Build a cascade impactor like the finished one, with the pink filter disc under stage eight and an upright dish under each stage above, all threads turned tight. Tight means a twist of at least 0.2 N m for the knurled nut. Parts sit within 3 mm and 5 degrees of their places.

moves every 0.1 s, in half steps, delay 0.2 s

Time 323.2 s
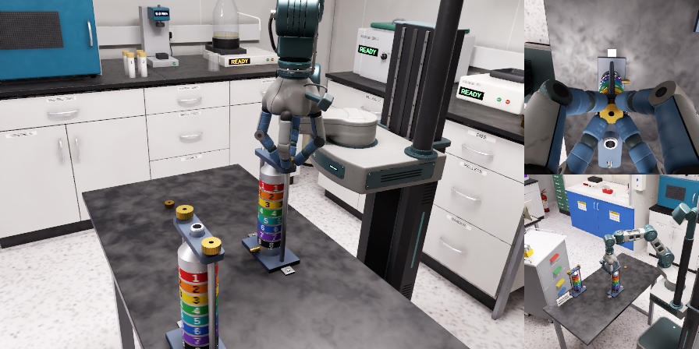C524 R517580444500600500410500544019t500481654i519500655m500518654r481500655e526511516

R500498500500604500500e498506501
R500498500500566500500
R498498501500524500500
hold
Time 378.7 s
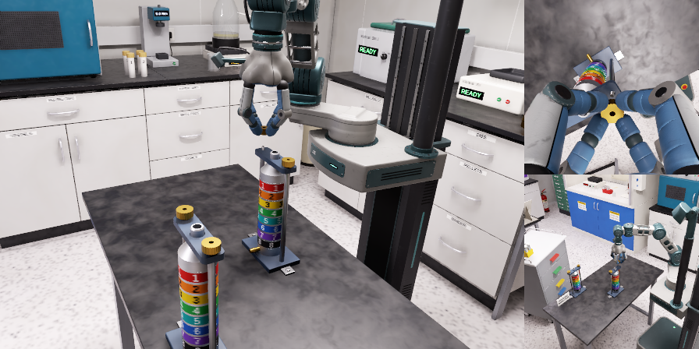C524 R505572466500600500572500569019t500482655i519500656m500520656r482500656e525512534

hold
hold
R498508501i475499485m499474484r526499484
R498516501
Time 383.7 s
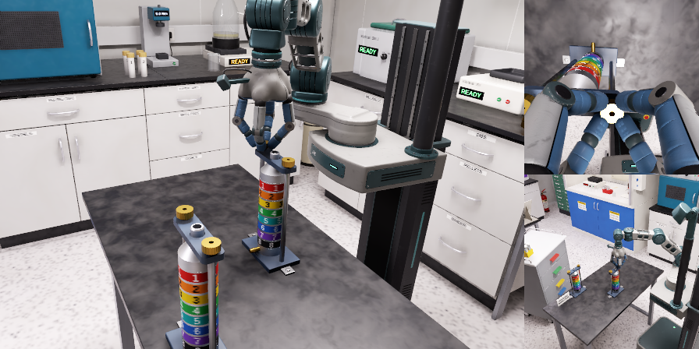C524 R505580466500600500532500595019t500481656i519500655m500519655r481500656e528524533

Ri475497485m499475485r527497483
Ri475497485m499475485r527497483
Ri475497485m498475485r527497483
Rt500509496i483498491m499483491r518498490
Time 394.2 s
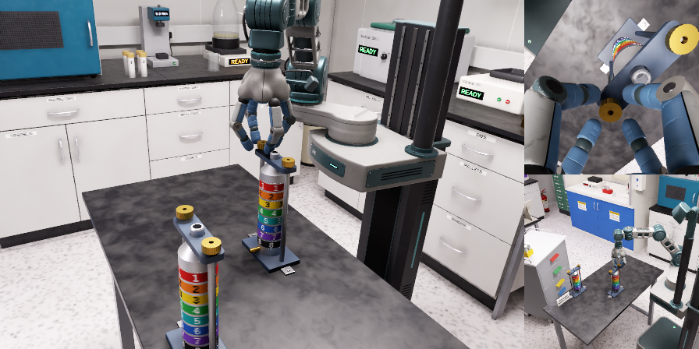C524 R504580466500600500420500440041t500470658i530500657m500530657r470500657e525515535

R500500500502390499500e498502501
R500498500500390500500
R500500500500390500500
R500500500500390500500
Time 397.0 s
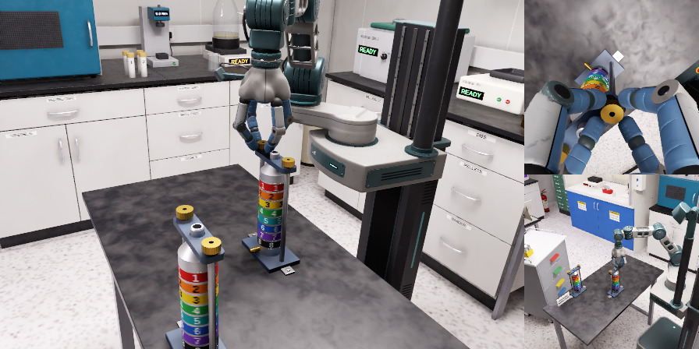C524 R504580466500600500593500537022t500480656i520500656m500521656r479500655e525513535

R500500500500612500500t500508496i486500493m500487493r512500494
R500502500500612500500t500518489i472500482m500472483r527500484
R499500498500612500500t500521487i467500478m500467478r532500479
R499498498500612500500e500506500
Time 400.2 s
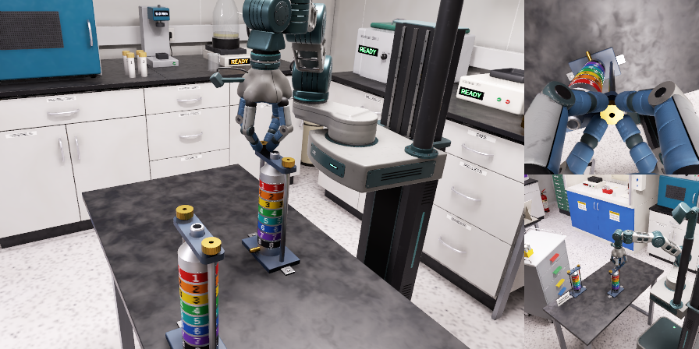C524 R504580466500600500558500582019t500482655i519500655m500520655r481500655e530525531

R500496500501496502500t500507497i488500494m500488494r512500494
R498496501500494500500t500499500i501500500m500501500r499500500
R498498501500490500500t500497500i503500500m500502500r497500500
R500498500500478500500t500495500i504500500m500504500r496500500e502502490
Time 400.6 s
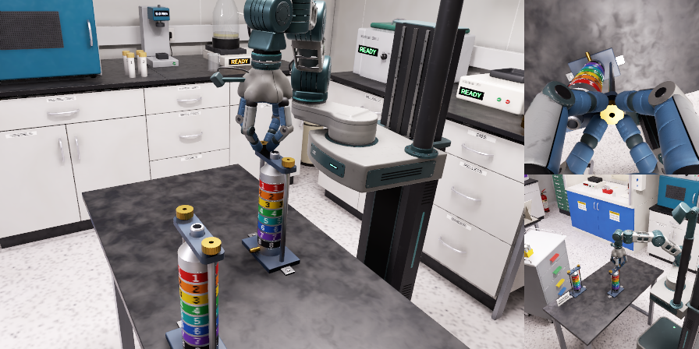C524 R504580466500600500555500583021t500481655i520500656m500521656r480500656e530524531

R500500500500462500500t500492500i508500500m500507500r493500500
R500502500500432500500t500492502i508500501m500508501r492500501
R501500502500404500500t500494502m500505501r495500501
R501500502502392499500i503500501r497500501
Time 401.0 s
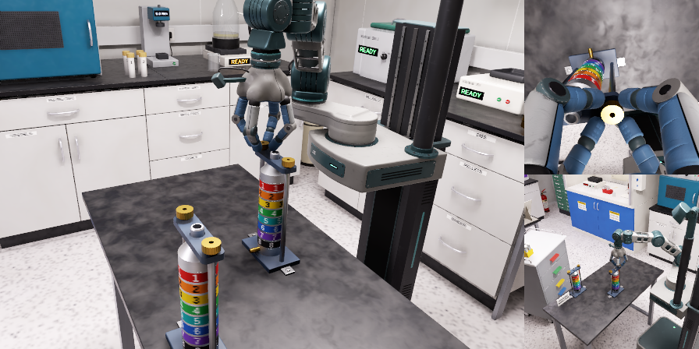C524 R504580466500600500528500596036t500473656i527500656m500528656r473500656e530524531

R500500500502390499500i502500501r499500501
R498500501500390500500
R498498501499390498500t500499500e485484513
R500498500499390498500e482466510
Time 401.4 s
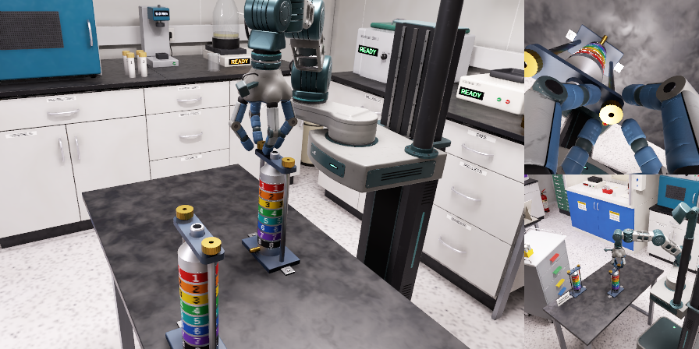C524 R504580466500600501450499586041t500471657i530500657m500530657r470500657e528522533

R499500498500392500500
R500500500500392500500
R500498500500390500500
R500500500500390500500
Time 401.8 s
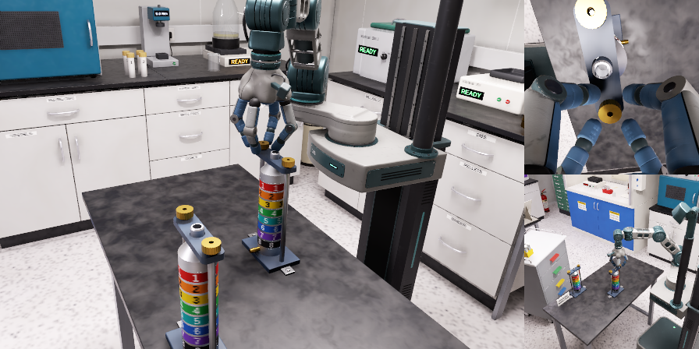C524 R504580466500600500403500522042t500470657i530500657m500530657r470500657e526517535

R500500500500390500500
R500498500500390500500e499498498
R500500500502390499500
R500500500502390499500
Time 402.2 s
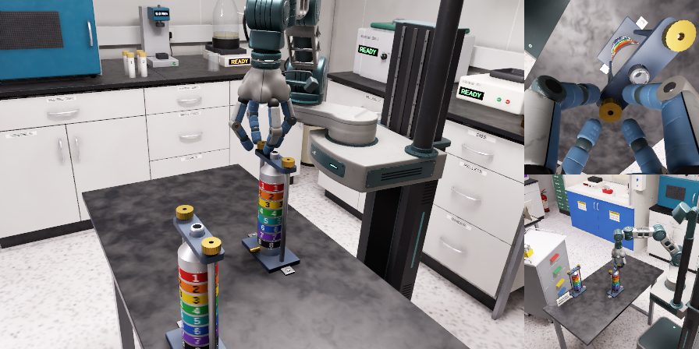C524 R504580466500600500417500444042t500470657i530500657m500530657r470500657e526515535

R500500500500390500500
R500500500500390500500e503502503
R500500500500390500500
R500500500500390500500
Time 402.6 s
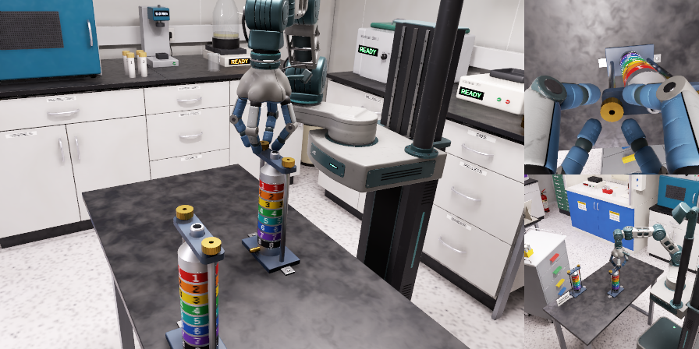C524 R504580466500600500485500401042t500470657i530500657m500530657r470500657e525514535

R500498500500390500500
R502498499500390500500
R500500500500390500500e500504497
R500500500500390500500
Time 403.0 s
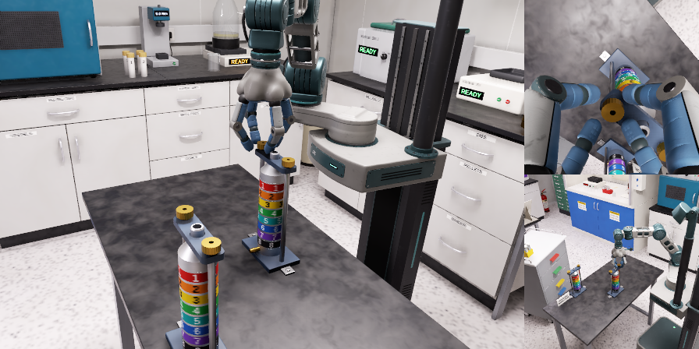C524 R504580466500600500562500421042t500470657i530500657m500530657r470500657e525513535

R501500502500390500500
R500500500500390500500
R500500500500390500500
R500500500498390501500
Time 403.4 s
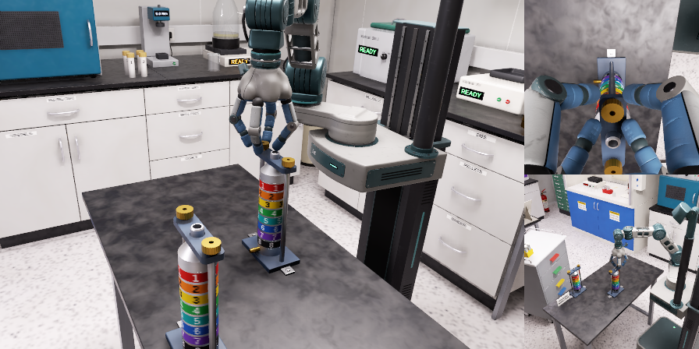C524 R504580466500600501600500491042t500470657i530500657m500530657r470500657e525513535

R500500500498398501500
R500500500500434500500
hold
hold
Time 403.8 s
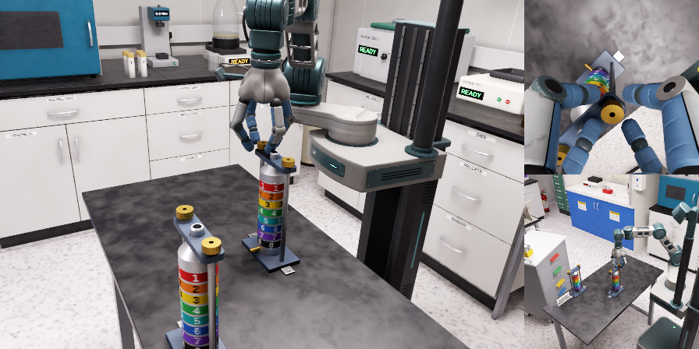C524 R504580466500600500583500556042t500470657i530500657m500530657r470500657e525512535

Rr499500500
Rt500505500i495500500m500495500r505500500
R500500500500502500500t500503499i497500499m500498499r503500499
R500500500500504500500t500509496i485500494m500486494r515500494
R500500500500506500500t500518492i472500486m500473487r528500486e502510499
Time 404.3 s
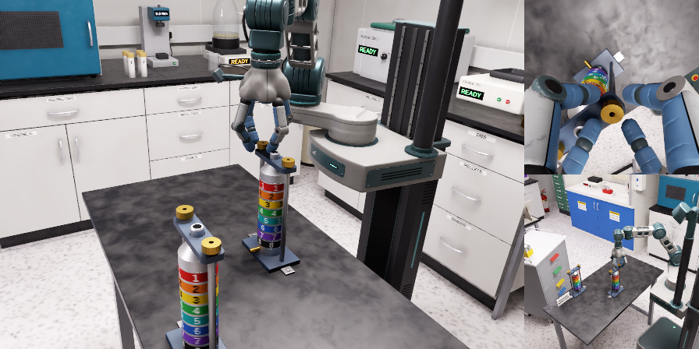C524 R504580466500600500582500557037t500472657i528500657m500528657r472500657e525512535

R500500500500510500500t500502502i499500502m500494502r502500502e502510499
R498498501500516500500t500495502i500500501m500501501r500500501
R500500500500528500500t500504498i486500493m500487493r515500493
R499502498500562500500t500516490i472500482m500473482r528500482
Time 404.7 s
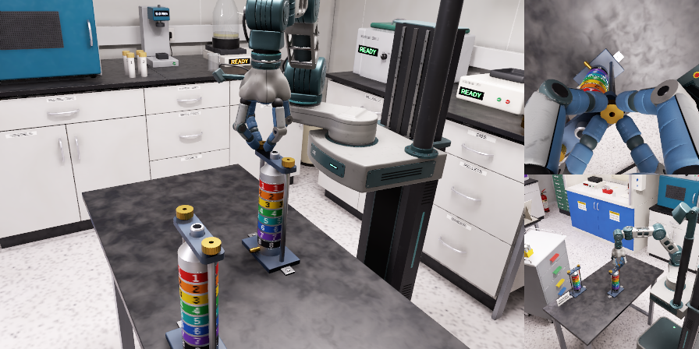C524 R504580466500600500585500552023t500479656i521500656m500521656r479500656e525513535

R499500498500594500500t500518489i470500480m500471480r531500479
R499500498500610500500t500515491m500473482
R499498498500614500500t500514492r529500481e500506500
R499498498500614500500
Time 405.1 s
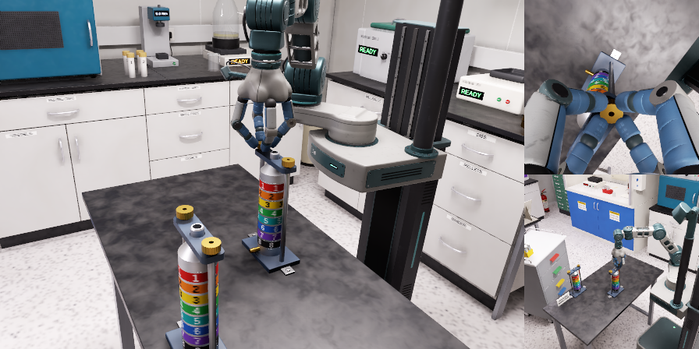C524 R505580466500600500600500504019t500481653i519500654m500519654r481500655e525513535

R497498500501614502500
R497498500501612502500
R497498500500612500500e500508500
R497498500498612501500
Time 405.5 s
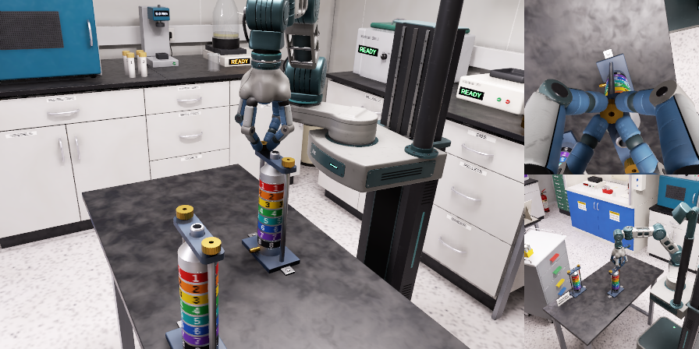C524 R505580466500600501569500428019t500481653i519500654m500519654r481500655e525513535

R497498500498614501500
R497498500500614500500
R497498500500612500500
R497498500500612500500e500510500
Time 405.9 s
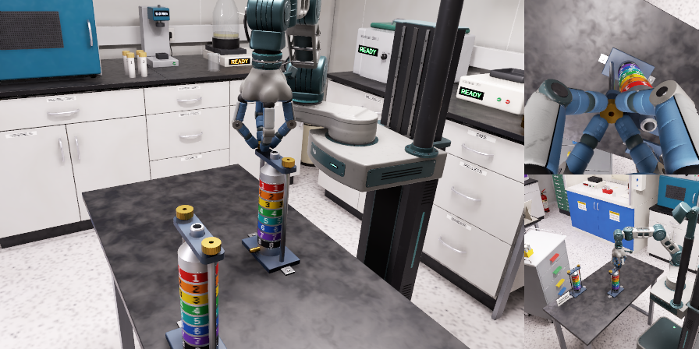C524 R505580466500600500493500400019t500481653i519500654m500519654r481500655e526514535

R497498500500612500500
R497498500500612500500
R497498500500612500500
R497498500498614501500
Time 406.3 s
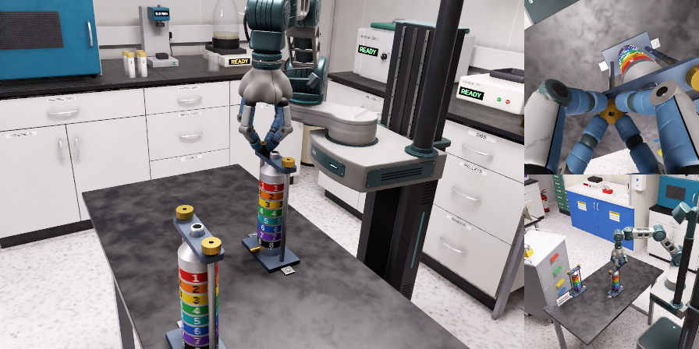C524 R505580466500600501422500437019t500481653i519500654m500519654r481500655e526516535

R497498500498614501500
R497498500500612500500
R497498500500612500500
R497498500498612501500
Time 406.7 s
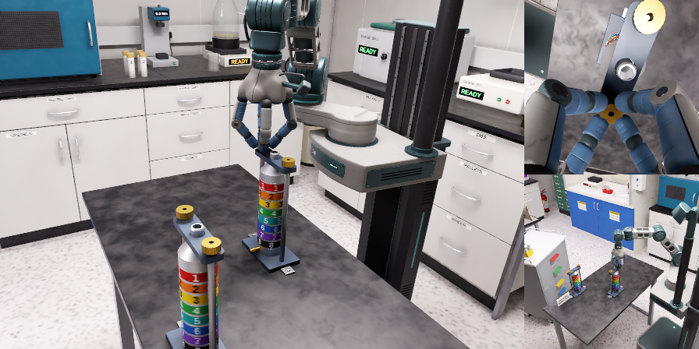C524 R505580466500600501401500516019t500481653i519500654m500519654r481500655e526516534

R497496500498612501500
R497496500500614500500
R497498500500608500500
R499498498498582501500
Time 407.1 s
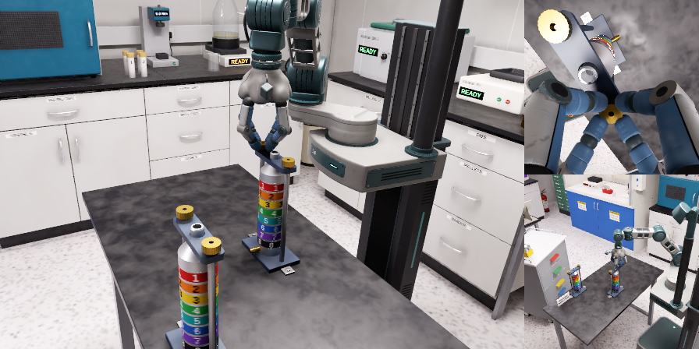C524 R504580466500600501445499584019t500481653i518500654m500519654r481500655e526517534

R499496498498556501500
R499496498498544501500t500513493i472501481m500474483r529501480
R499496498500540500500
R497496500500540500500e505522496
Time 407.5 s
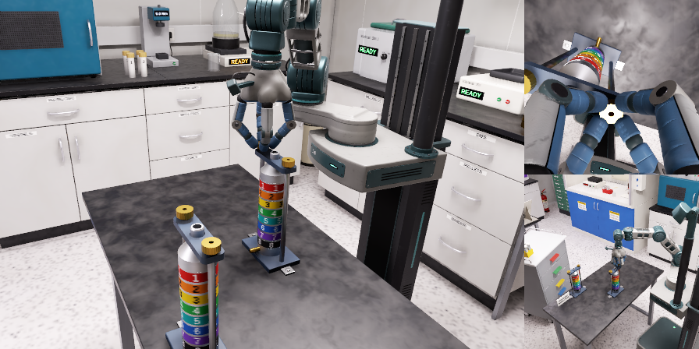C524 R504580466500600501498499600019t500481653i518500654m500519654r481500655e526517535

R497496500498556501500
R499496498498586501500
R499498498500580500500
R499498498500542500500
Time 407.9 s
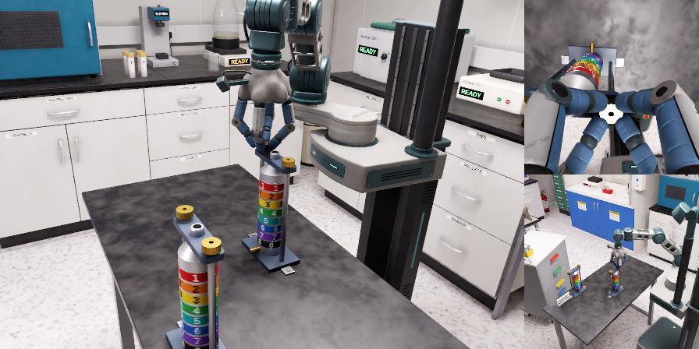C524 R504580466500600501536500593019t500481653i518500654m500519654r480500655e529523532

hold
hold
Rt500510495i478501486m500480488r523501486
R499496498498496501500t500503498i492500496m500493496r508500496
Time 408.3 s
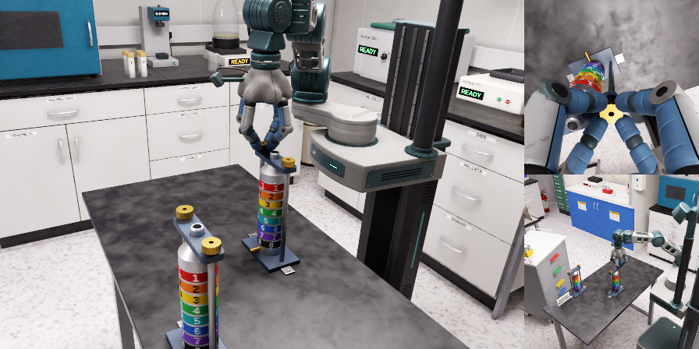C524 R505580466501600501561499579019t500481653i518500654m500519654r481500655e529524530

R499496498498494501500t500499500i501500500m500501500r499500500
R499498498498490501500t500497500i503500500m500503500r497500500
R499498498500478500500e501500492
R500498500500460500500
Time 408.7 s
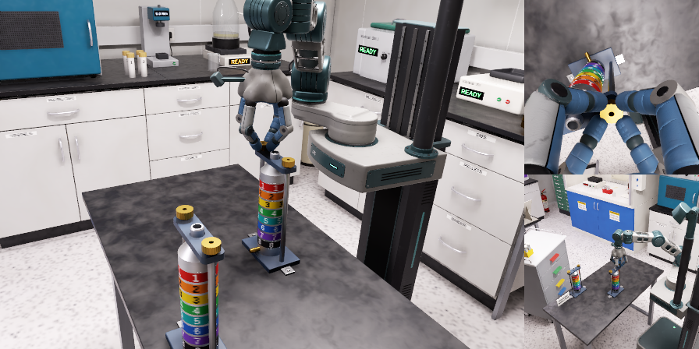C524 R504580466500600500559500581023t500479653i520500655m500521654r479500655e530524531

R500500500500432500500t500501500
R500500503500404500500t500501500
R498500501500392500500
R500500500500390500500t500498501i503500501m500501501r497500501
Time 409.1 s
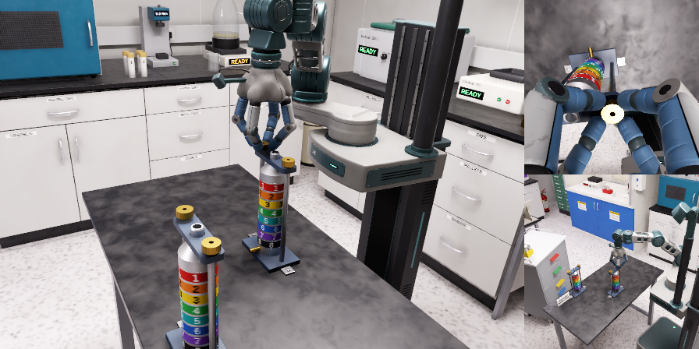C524 R504580466500600500524500597026t500478653i522500654m500523654r477500655e529524531

R500498500500390500500
R498498501500390500500t500497501i504500501m500502501r497500501
R497498500500390497500t500495502i504500501m500504501r496500501e484484509
R499498498500390497500t500495502i504500501m500504501r496500501e481472505
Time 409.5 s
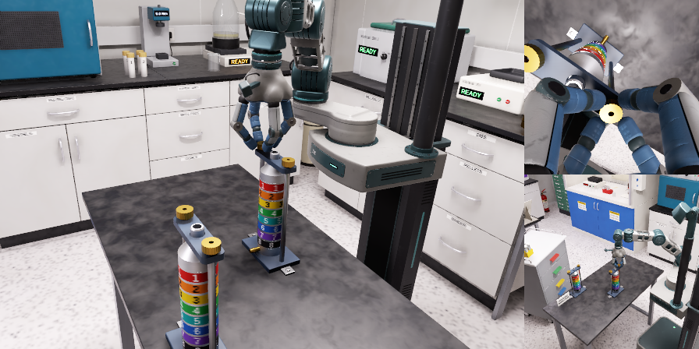C524 R504580466499600500445500583028t500477654i524500655m500524655r475500656e528521534

R500500500500392500500t500495502i504500502m500504502r496500501
R500502500500390500500t500497502m500503502r497500501
R500496500500390500500i502500501m500503501
R500498503500390500500t500499501i502500501
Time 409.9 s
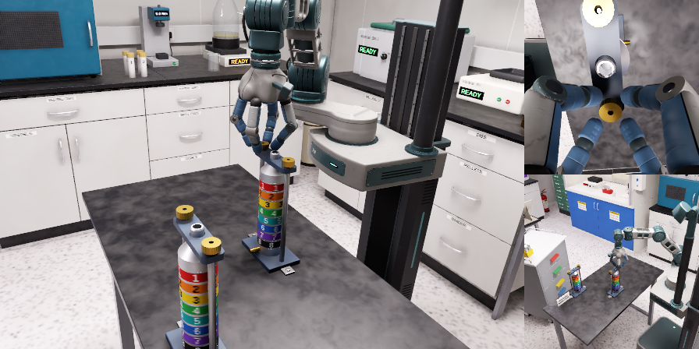C524 R504580466500600501401500517038t500471656i528500656m500528656r471500657e526517535

R500502500500390500500
R502500499500390500500e500500500
R500500500500390500500
R500500500502390499500
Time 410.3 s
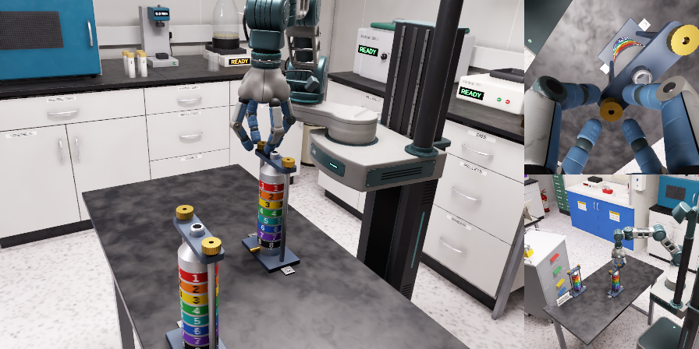C524 R504580466500600500420500439042t500470658i530500658m500530657r470500657e526515535

R500500500502390499500
R500500500500390500500e501500502
R502498499500390500500
R500498500500390500500
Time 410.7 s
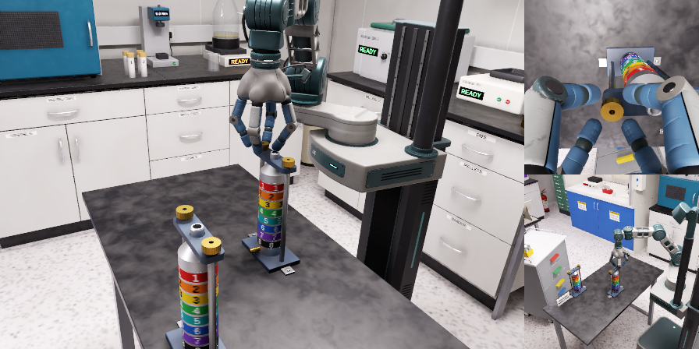C524 R504580466500600500490500400042t500470658i530500658m500530657r470500657e525514535

R499500498500390500500
R500500500500390500500
R501500502500390500500m500500501e503502503
R500500500500390500500
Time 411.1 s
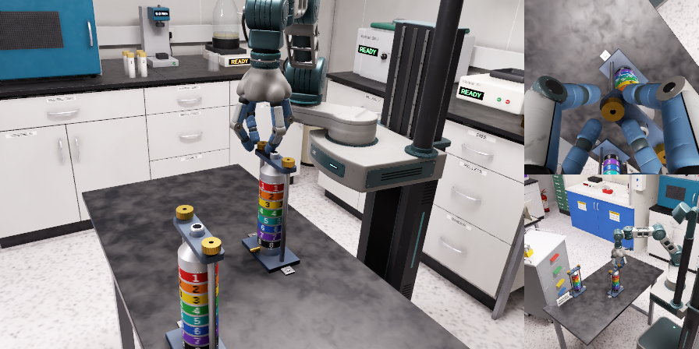C524 R504580466500600500566500425042t500470658i530500658m500530657r470500657e525513535

R500500500500390500500
R500500500500390500500
R500500500500390500500
R500500500500398500500e502502499
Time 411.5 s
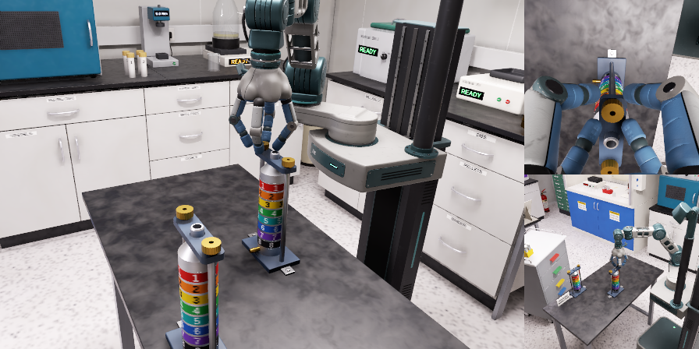C524 R504580466500600501600500497042t500470658i530500658m500530658r470500657e525513535

R500500500500436500500
R500500500498476501500
hold
hold
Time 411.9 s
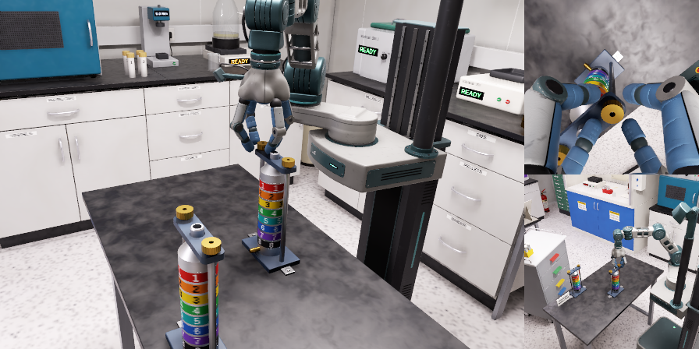C524 R504580466500600501585500553042t500470658i530500658m500530658r470500657e525513535

R500500500500502500500t500506500i493500500m500494500r505500501
R500500500500504500500t500511500i489500500r510500501
R500500500500508500500t500505500i494500500m500494500r510500500
R500500500500510500500t500505500i494500500m500494500r506500500
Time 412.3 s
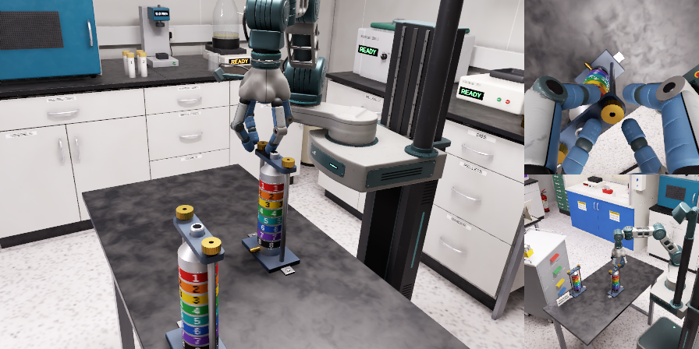C524 R504580466500600500585500553036t500473658i528500658m500528658r472500658e525513535

R500500500500516500500t500503499i496500498m500496498r504500498
R501500502500528500500t500510496i486500494m500487494r513500494
R500500500500560500500t500514493i478500488m500478488r522500488
R500498500500592500500t500508495i485500492m500486493r515500492
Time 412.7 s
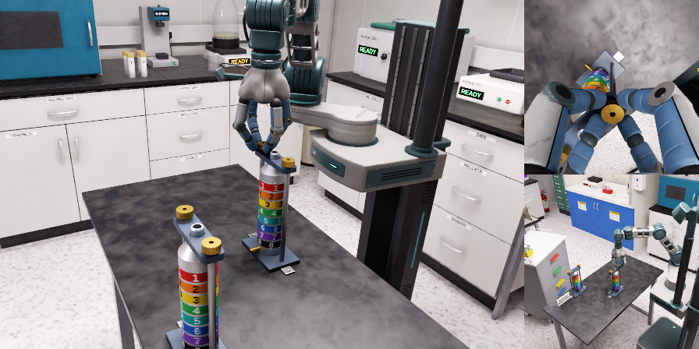C524 R504580466500600500590500544024t500480657i521500657m500523658r479500658e525513535

R500498500500608500500t500510495i483500491m500483492r517500491
R500498500500612500500t500511494i481500489m500481490r519500489
R500498500500612500500t500514493i476500486m500477487r523500486e500508497
R500496497500610500500i475500485m500476486r524500485
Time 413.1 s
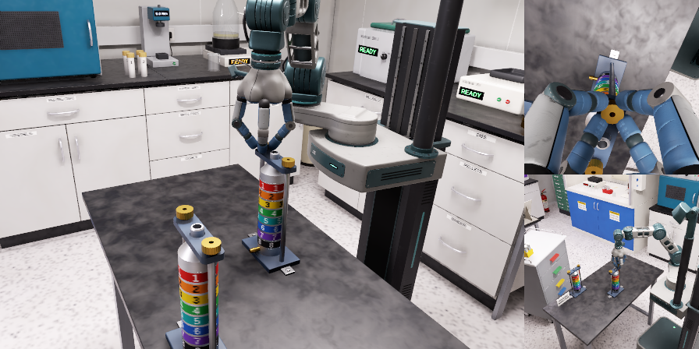C524 R504580466500600500598500478020t500482656i519500657m500521657r481500657e525513535

R499496498500610500500t500515492m500476486r525500485
R499496498500612500500i474500484
R499496498498612501500m500476486e502504499
R499496498498612501500r525500485
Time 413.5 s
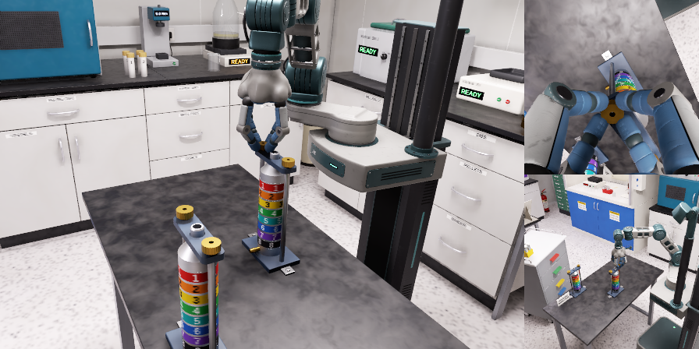C524 R504580466500600501551501414020t500482656i519500657m500520656r481500656e525514535

R497496497498612501500
R497496497500610500500
R497496497499610498500
R496496498498608501500e501508502
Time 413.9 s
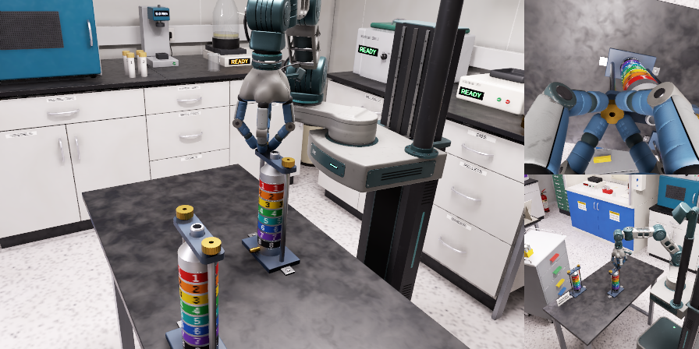C524 R505580466500600501471501404020t500482656i519500656m500520656r481500656e526515535

R496496498498594501500
R496496498498578501500
R496496498500570500500
R496496498500568500500
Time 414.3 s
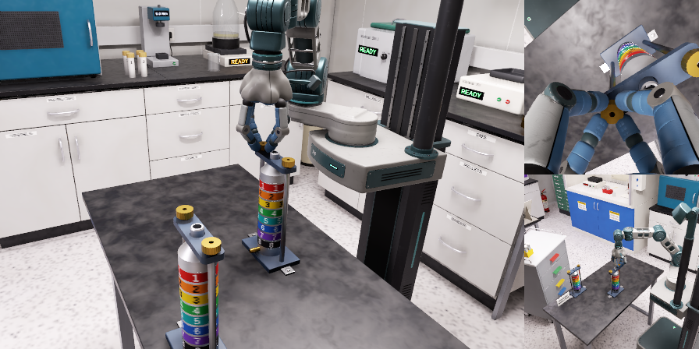C524 R505580466500600501415500448019t500482656i519500656m500520656r481500656e526516535

R496496498498566501500
R497496500498568501500
R497496500498568501500t500516491i474500484m500476486r526500484
R497496500500568500500
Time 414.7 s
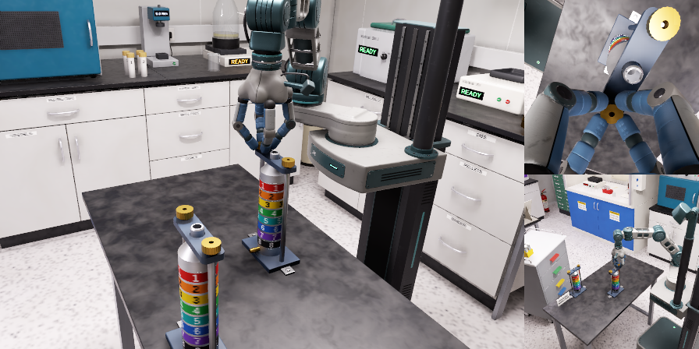C524 R505580466500600501400500494019t500482656i519500656m500520656r481500656e526516535

R497496500500568500500
R496496501498566501500
R496496501498550501500i473500483m500475485r527500483
R500500500500500500500
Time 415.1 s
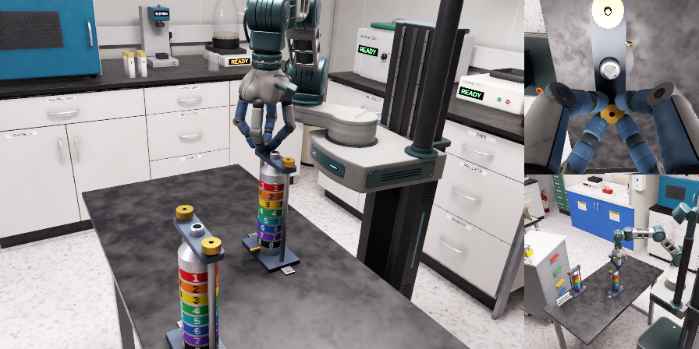C524 R505580466500600501409500541019t500482656i519500656m500520656r481500656e526517535

hold
hold
hold
hold
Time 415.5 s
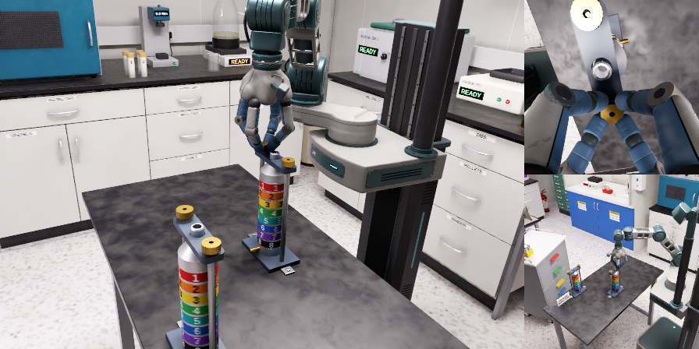C524 R505580466500600501411500546019t500482656i519500656m500520656r481500656e526516535

R500500500500504500500t500517491i472499482m500474485r528499482
R500500500500516500500i471499482r529499482
R500500500500528500500i471499482r529499482
R500500500500522500500i471499482r529499482
Ri471499482r529499482
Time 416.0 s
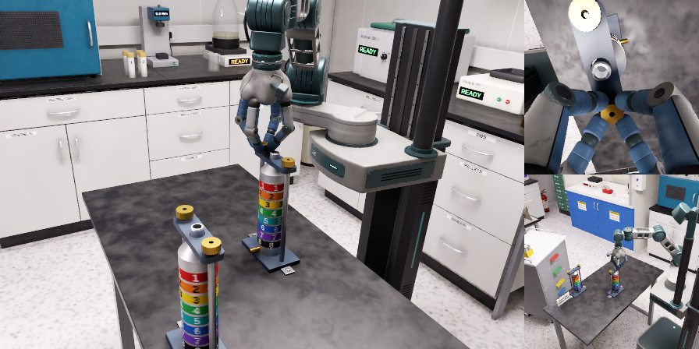C524 R505580466500600501415500552019t500482656i519500656m500520656r481500656e526516535

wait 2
Rt500509496i485499492m500486493r515499492
Rt500501500i499500500m500501500r499500500
Rt500498500i502500500m500502500r498500500
Rt500496500i504500500m500504500r496500500
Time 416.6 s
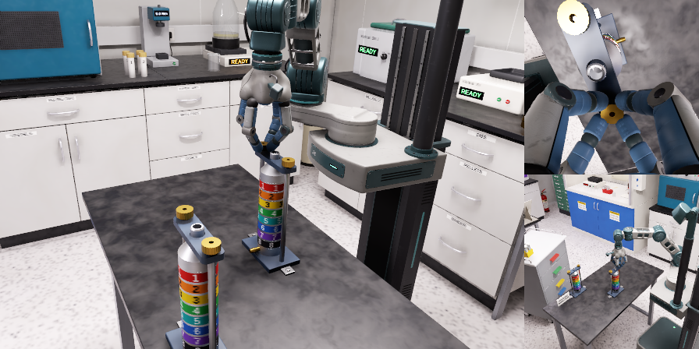C524 R505580466500600501418500557021t500481656i520500657m500521656r480500657e526516535

R498500501t500491500i509500500m500508500r492500500
Rt500490500i510500500m500509500r491500500
Rt500493501i507500501m500505501
Rm500502501r497500501
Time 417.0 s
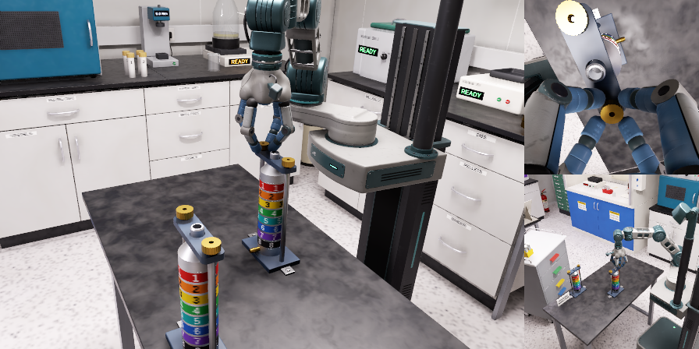C524 R505580466500600501418500558037t500473656i527500657m500528657r473500657e526517535

hold
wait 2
R500480500t500493501i506500500m500506500r494500500
R500460503t500478500i518500500m500518500r482500500
R492444515t500470500i529500500m500529500r471500500e494474515
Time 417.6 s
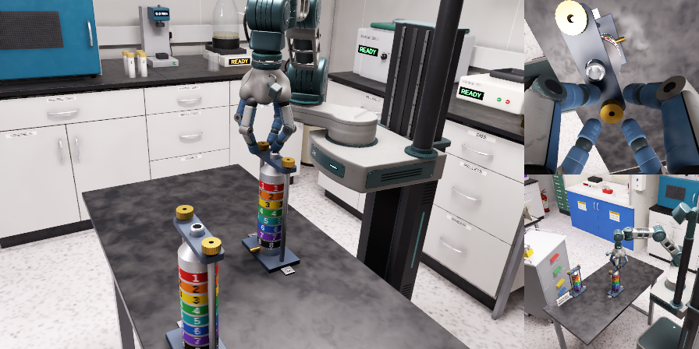C524 R505580466500600501419500558042t500470657i531500658m500530658r469500658e526516535

R481440534t500466500i536500500m500536500r464500500
R468456558t500465499i539500499m500539499r461500499
R461480575t500469500i537500499m500537499r463500499
R461492575
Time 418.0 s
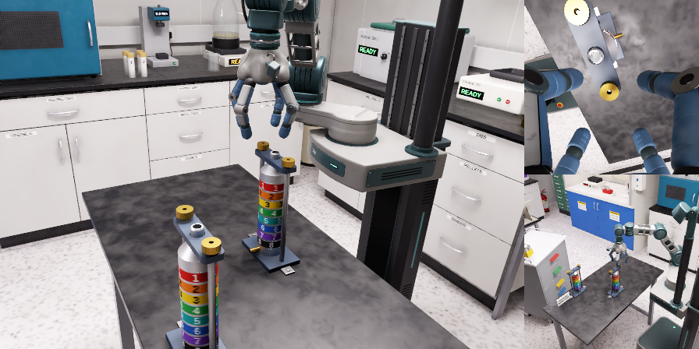C524 R502568471500600500418500558109t500435658i562500659m500562658r438500659e525511540

R464494566500500500500t500489500
R473496549
R481498534
R490500516
